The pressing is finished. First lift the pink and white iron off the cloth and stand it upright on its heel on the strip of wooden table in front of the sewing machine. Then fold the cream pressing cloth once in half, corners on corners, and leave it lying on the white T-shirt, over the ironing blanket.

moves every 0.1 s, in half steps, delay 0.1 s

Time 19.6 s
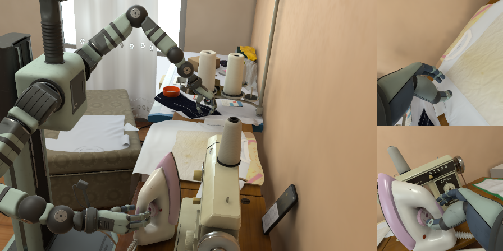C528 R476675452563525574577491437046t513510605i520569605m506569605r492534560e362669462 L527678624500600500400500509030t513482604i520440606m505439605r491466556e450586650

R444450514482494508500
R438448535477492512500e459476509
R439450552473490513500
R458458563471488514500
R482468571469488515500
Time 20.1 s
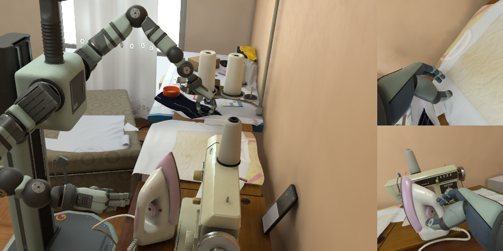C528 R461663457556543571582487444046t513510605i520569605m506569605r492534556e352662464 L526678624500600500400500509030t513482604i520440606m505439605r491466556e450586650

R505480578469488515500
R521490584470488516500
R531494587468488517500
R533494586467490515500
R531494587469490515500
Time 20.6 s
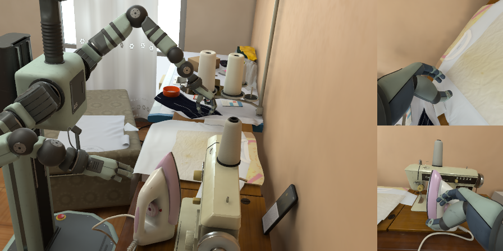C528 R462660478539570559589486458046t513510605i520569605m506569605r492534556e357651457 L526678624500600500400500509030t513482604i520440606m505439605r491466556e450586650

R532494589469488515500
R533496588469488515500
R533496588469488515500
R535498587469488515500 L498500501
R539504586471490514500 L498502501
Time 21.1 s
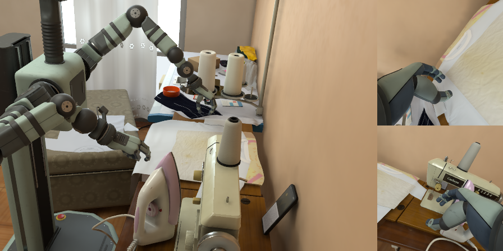C528 R471659500523589539595488471046t513510605i520569605m506569605r492534556e386631447 L527678624500600500400500509030t513482604i520440606m505439605r491466556e450586650

R548514581475490513500e644404551 L497506499
R558524573478492511500e623410567 L497510497
R568534564482494508500 L496514495500502500500
R573544560484494508500 L497518492
R576548559485494507500 L499520492500502500500
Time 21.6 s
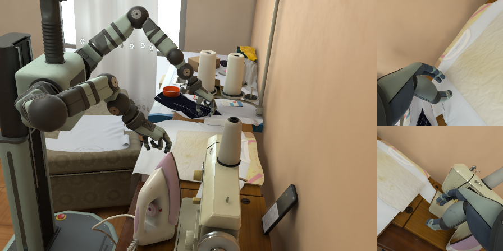C528 R486665519510598518598494481046t513510605i520569605m506569605r492534556e423607461 L526680624500600500400500510030t513482604i520440606m505439605r491466556e451587649

R578548556487494506500 L499518492
R578548558487494506500 L497518491
R578548556487496504500 L497518491500502500500
R570550551489496504500 L497522492
R563552549491496503500 L497524492
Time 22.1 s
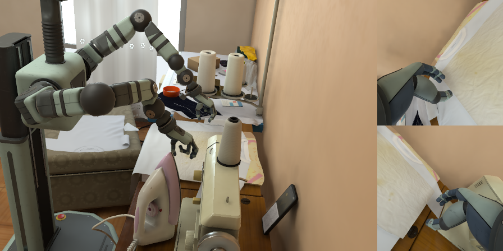C528 R507679534502600505599499486046t513510605i520569605m506569605r492534556e447607484 L526686621500600500401500511030t513482604i520440606m505439605r491466556e454590648

R549548539494498502500e541540560 L497524492
R535542528 L497522492
R523530518 L498514494
R512518511 L497508497
R504508505 L497504499
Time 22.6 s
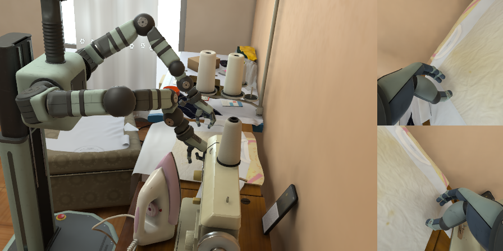C528 R520691544500600500599500488046t513510605i520569605m506569605r492534556e456615499 L526692619500600500401500511030t513482604i520440606m505439605r491466556e457593646

hold
hold
hold
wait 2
R496500495
hold
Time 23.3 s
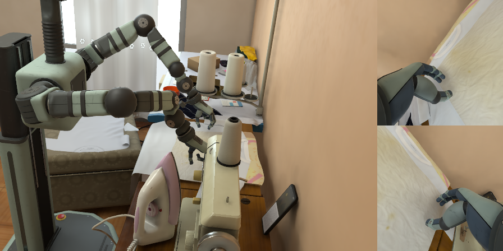C528 R521692545500600500599500488046t513510605i520569605m506569605r492534556e457616500 L526693619500600500401500511030t513482604i520440606m505439605r491466556e457594646

R497500497
hold
hold
R498504501t500502500i500498500m500498500 L496504499499500498500
R496512501t500505500i500495500m500495500 L494512500
R494520502i500495500 L492522503499500496500
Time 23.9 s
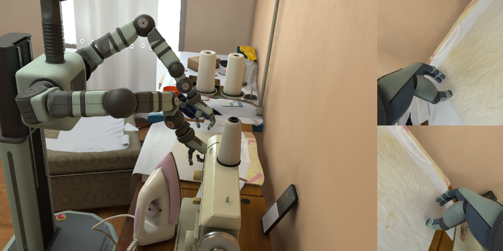C528 R521693544500600500599500488045t513511605i520568605m506568605r492534556e457616499 L526694619500600500401500511030t513482604i520440606m505439605r491466556e457594646

R494524502t500505500i500495500m500495500 L492528503501500496500
R496522501t500504500i500495500m500495500 L494526500
R496516501t500508499r500500499 L496518499499500498500
R498512501t500501500i500499500m500499500r500500499 L497510499
R498506501t500505499i500498500m500497500 L497504499
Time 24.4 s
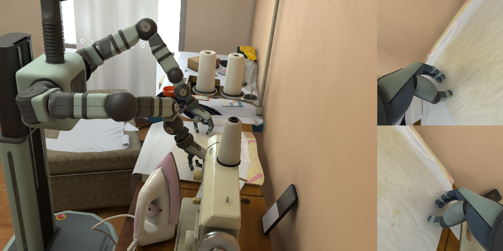C528 R520699545500600500599500488029t513519605i520561605m506561605r492534555e458619500 L525700620503600500401503511030t513482604i520440606m505439605r491466556e459598647

R497502499t500498500i499500500m499500500r500500501
Ri499500500m499500500r500500501 L498500501
Ri500501500m500501500
Rt500499500
L497498499
hold
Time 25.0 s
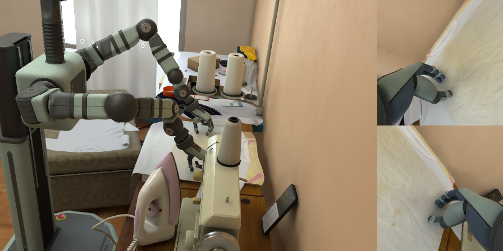C528 R520700545500600500599500488030t513518604i520561605m505561605r492534556e458620500 L525701620503600500401503511030t513482604i520440606m505439605r491466556e459598647

R497500499
R497502499 L497502499
R498504501
hold
L498500501
hold
Lt500500501
hold
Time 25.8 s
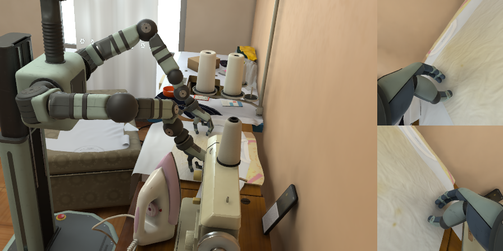C528 R520701545500600500599500488030t513518604i520561605m505560605r492534556e458620500 L525701620503600500401503511030t513482604i520440606m505439605r491466556e460599647

hold
hold
R498500501
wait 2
R498502501
R498504501 L498502501
R497504499 Lt500500499
hold
Rm500501501
Rt500500501i500499501 Lt500501500
hold
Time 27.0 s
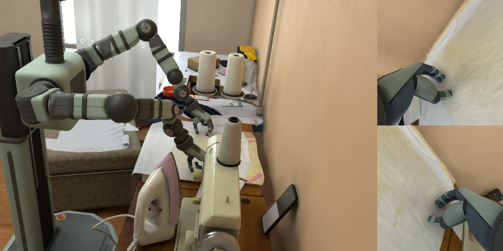C528 R520701545501600500599499488030t512518605i520561606m505560605r492534556e458620500 L525701620503600500401503511030t513482604i520439606m505439605r491466556e460599647

R498504501
Rt501500500 L499502498
R497506499
Ri500500499
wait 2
Rt501503500i500498500m500498500 Lt500500501i500502500m500502500
Rt500506500i500496500m500495500 Lt500496501i500506500m500505500
R498504501 Lt500496500
Rt500507500i500495500m500495500 L498502501t500494500i500506500m500505500
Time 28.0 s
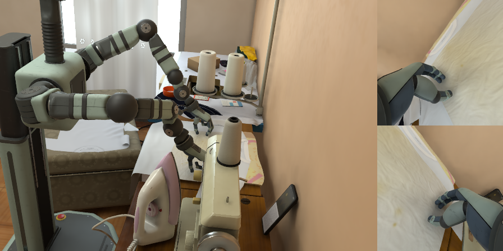C528 R520701545501600500599499488028t512519605i520559605m505559605r492534556e458620500 L525701619503600500401503511028t512482605i520441606m505441605r491466556e460599646

Rt501507499i500495500m500494500 Lt500493500i500506500m500505500
Rt501507499i500495500m500494500 Li500506500m500505500
Rt501508499i500495500m500494500 Lt500493500i500507500m500505500
Ri500495500m500494500 Lt500492499i500507499m500505500
Rt500506500i500494500m500494500 Lt500491499i500507499m500506500
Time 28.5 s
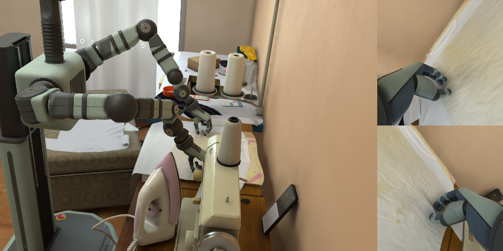C528 R520701545501600501599499488015t512525605i520553605m505552606r492534556e458620501 L525701620503600500401503511016t512477605i520449606m505448606r491466556e460599646

Rt500505500i500494500m500493499 Lt500491499i500507499m500506500
Rt500505500i500494500m500493499 Lt500496499m500506499
Rt500506500i500493500m500498499 Lt501498499i500505499m500506499
Rt500506499i500493499 Li500505499m500506500
Rt500507499i500493498 Li499505499m500505500
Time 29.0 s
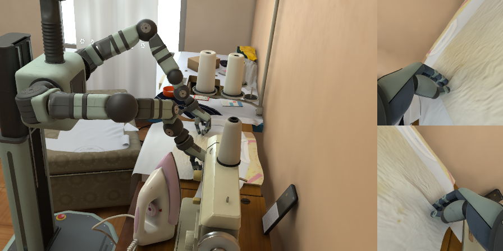C528 R520701545501600500599499488002t513531605i520545606m506546606r492534556e458620501 L525701620503600500401503511003t512472605i521457605m505456605r491466556e460599646

Ri499495498m500498499 Lm500505500
Rt501508498m500496499r500500499 Lt500492498i498502499m500502498r500500499
Rt501512496i497494498m499494498r500500497 Lt501487497i498503499m499503498r500500497
Rt502515494i497493497m499493497 Lt501484496i498505498m499505497
hold
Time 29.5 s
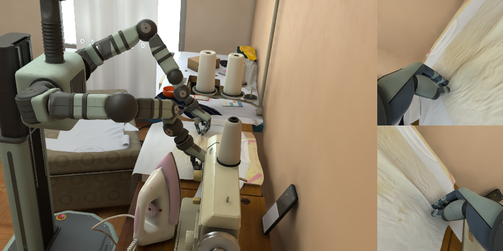C528 R520701545501600501599499488000t512533605i521543606m506545605r492534555e458620501 L525701620503600499401503511000t512472605i520459605m505459605r491466555e460599646

Rr500500498 Lr500500498
R499504496t502514495r500500498 Lr500500498
Rr500500498 Li498506497r500500498
Rr500500498 Lt501487495r500500498
Rr500500498 Lr500500498
Rr500500498 Li498506498r500499498
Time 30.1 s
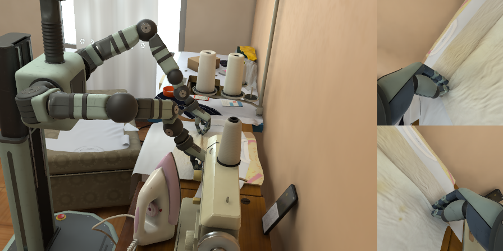C528 R520701545501600501599499488000t512533605i521543605m505544605r492534551e458620500 L525701619503600499401503511000t513470605i520460605m505459606r491466551e460599646

Rr500501498 Lt501487496r500499498
Lr500499498
Lr500499498
Rr500501499
Lr500499499
Rr500501499
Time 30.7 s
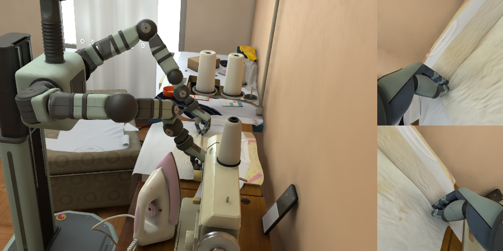C528 R520701545501600501599499488000t512533605i521543605m505544605r492535548e458620500 L525701619503600499401503511000t513470605i520460605m505459606r491464547e460599646

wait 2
R499498496 L500496500
R503490497 L502488499501500502500
R505478496 L506476498
R506466498 L508466497501500502500
R504470499 L506468498501500502500m499507496
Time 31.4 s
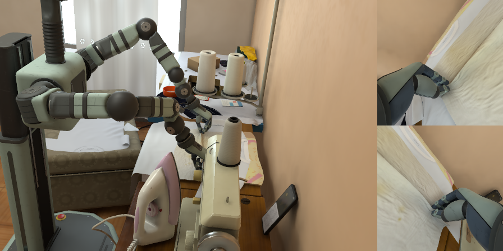C528 R521698545500600500599500488000t512533605i521543605m505544605r492536547e458619501 L526698619502600500401502511000t513470605i520460605m505459606r491464547e459597646

R504478499 L504478499501500502500
L502490499
R499496498 L500496500
R497498499
hold
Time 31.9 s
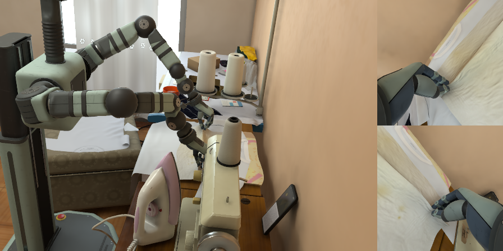C528 R522694544500600500599500488000t512533605i521543605m505544605r492536547e457617501 L527694619500600500401500511000t513470605i520460605m504460605r491464547e458595646

hold
hold
hold
L498500501
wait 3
R503488501 L503486501
R509474501 L509472501
R518452504 L518452504
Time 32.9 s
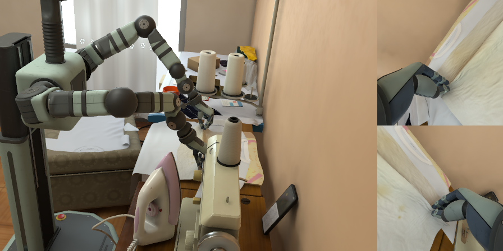C528 R522693545500600500599500488000t512533605i521543605m505544605r492536547e457616501 L528693620500600500401500511000t513470605i520460605m504460605r491464547e457595646

R527436506e500480519 L525436504
R534430506e500480525 L531430504
R537434503e503480535 L535432505
R537446504e504486539 L540446506
R537460503 L537460504
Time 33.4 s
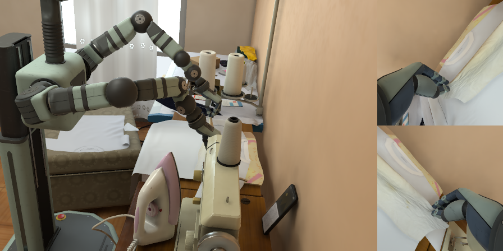C528 R531678546500600501599500488000t512533605i521543605m505544605r492536547e457610506 L535678621500600500401500511000t513470605i520460605m504460605r491464547e454590645

R522480501 L522480501
R503494501499500498500 L503494501
R482508502498500494500 L480508503499500496500
R463518502499500490500 L464516506499500490500
R451526504499500485500 L453524505499500485500
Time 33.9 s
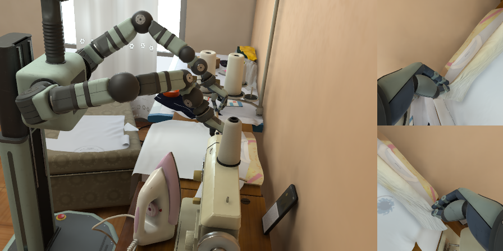C528 R535673547502600500599498488000t512533605i521543605m505544605r492536547e457609510 L540674622501600500401501511000t513470605i520460605m504460605r491464547e454590644

R445530506499500484500 L447532505498500482500
R442534504499500484500 L444536504498500482500
R443536506499500484500 L445538506499500484500e493510536
R445538506498500482500 L445538506498500482500
R447540505498500482500e508526497 L447538505498500482500
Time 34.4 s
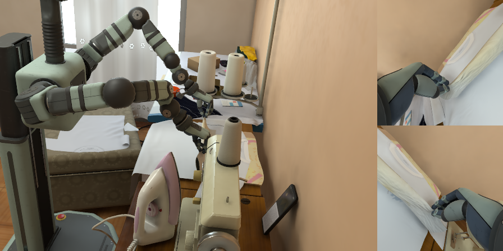C528 R521682548517599498598483489000t512533605i521543605m505544605r492536547e456610501 L526682623517599498402517511000t513470605i520460605m504460605r491464547e450589653

R447540505499500484500e510530505 L449540504498500482500
R449540504499500484500 L451542504498502482500
R455538504497500486500 L457538504497502486500
R461534504498500488500e514520535 L462534506499500490500
R470528504499500492500e509504541 L470526504499500492500
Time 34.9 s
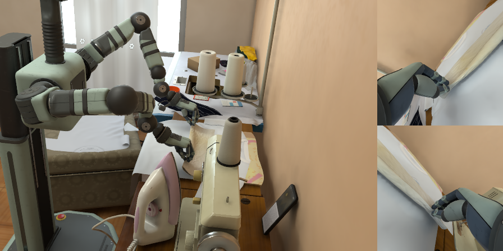C528 R508693550532595497594468489000t512533605i521543605m505544605r492536547e458616504 L513693625532595496406532511000t513470605i520460605m504460605r491464547e451596662

R473524503499500496500e507498540 L475522502500500494500
R481516500499500496500e505498534 L482516502501500496500
R487508500e502494525 L489508499
R493504498 L493504498499500498500
hold
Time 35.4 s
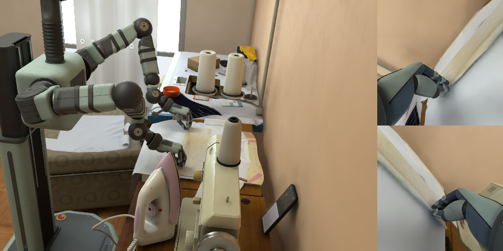C528 R503699551537593496592462490000t512533605i521543605m505544605r492536547e460616513 L508699626537593496408537511000t513470605i520460605m504460605r491464547e453602665

hold
hold
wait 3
R497498497
hold
hold
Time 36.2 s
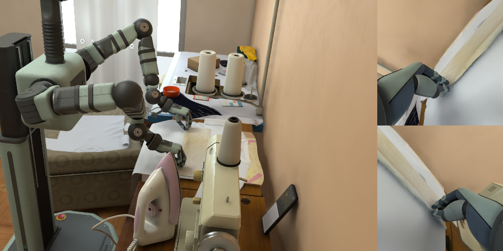C528 R503699550537593496592463490000t512533605i521543605m505544605r492536547e460616514 L508699626537593496408538511000t513470605i520460605m504460605r491464547e453602665

hold
Rt501511496i498495498m500496498 Lt501489496i498503498m501504497r500500501
Rt501502498i499503500m500503499r500499503 Lt500497498i501493501m501495499r500501504
Rt500491499i500512500m500511500r500500506 Lt500507499i501485501m501485500
Rt500487500i501514500m500514501r500498508 Lt500510500i501482501m500483500r500502506
Rt500486501i500514500m500512501 Li500485499r500502506
Rt500492501i499507500 Lr500501504
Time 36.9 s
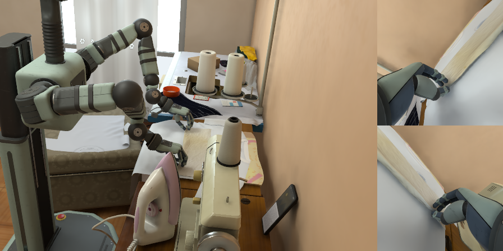C528 R503699550537593496592463490012t512528604i520552605m505553605r492535552e460616513 L508699626537593496408538511013t513474604i521450606m506448605r491465551e453602665

Rm500502500
hold
hold
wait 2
Re499492511
hold
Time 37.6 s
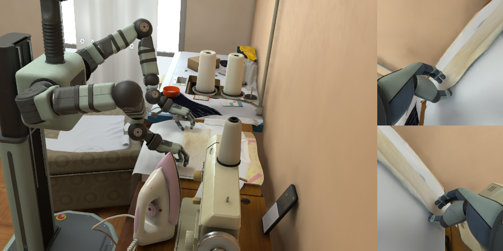C528 R503699550537593496592463490026t512520605i519559606m505559605r492534555e460616513 L508699626537593496408538511026t513480605i520441605m505442605r491466555e453602665

Re498490513
Re497488511
hold
R496494499 L497494499
R494490500e498490507 L496488499
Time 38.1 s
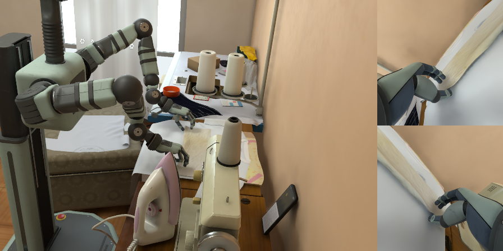C528 R503699550537593496592462490026t512520605i519559606m505559605r492534555e459613516 L508699626537593496408538511026t513480605i520441605m505442605r491466555e453602665

R489482499e494476515 L491480499
R485474501e489462523 L485472501
R485472501e486462521 L485472501
R487476500e488468515 L490476501
R493486498e492480509 L494486500
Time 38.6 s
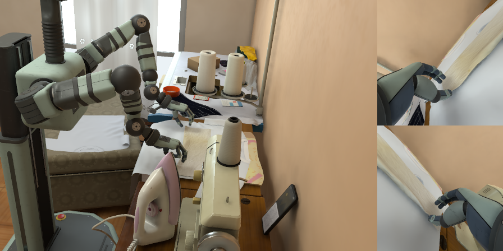C528 R501693551537593496592462490026t512520605i519559606m505559605r492534555e457606521 L506694626537593496408538510026t513480605i520441605m505442605r491466555e449598666

L497494499
R497498499 L497498499
hold
hold
R495490497 L496490501
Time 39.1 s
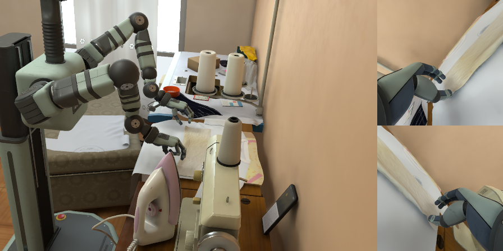C528 R500692551537593496592462490026t512520605i519559606m505559605r492534555e456603522 L505692626537593496408538511026t513480605i520441605m505442605r491466555e448596666

R494478494e488474502 L495478504
R490462489e477454501 L491460509
R484446484e470446487 L488444515
R480432479e464444468 L485430520
R480424477e458442457 L486424521
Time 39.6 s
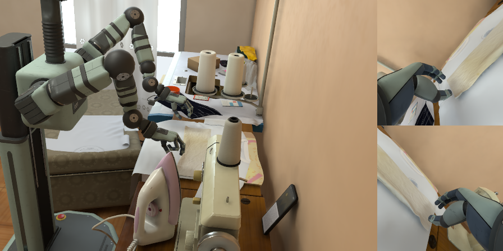C528 R498684549537593496592462490026t512520605i519559606m505559605r492534555e451594522 L504684628537593496408538511026t513480605i520441605m505442605r491466555e441590668

R483428480e458450457 L485428520
R484440484e462460462 L489438516
R489456487e472474472 L492456513
R493472492e483486480 L494472508
R496488495 L499486503
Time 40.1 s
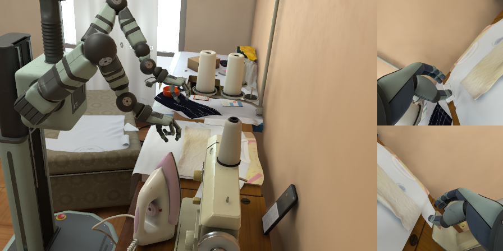C528 R494667544537593496592462489026t512520605i519559606m505559605r492534555e441581512 L501667634538593496408538511026t513480605i520441605m505442605r491466555e425578670

hold
hold
hold
hold
R497498499
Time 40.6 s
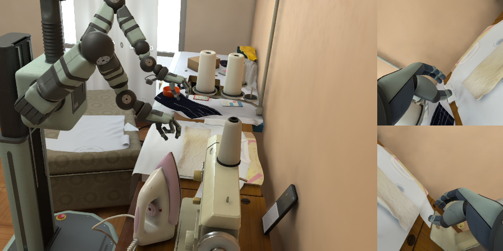C528 R494666544537593496592463489026t512520605i519559606m505559605r492534555e440581510 L501666634537593496408538511026t513480605i520441605m505442605r491466555e423577669

hold
hold
L497498499
hold
hold
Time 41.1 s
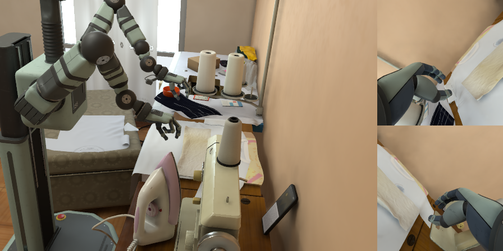C528 R494665544537593496592463489026t512520605i519559606m505559605r492534555e440581510 L501666634537593496408538511026t513480605i520441605m505442605r491466555e423577669

done
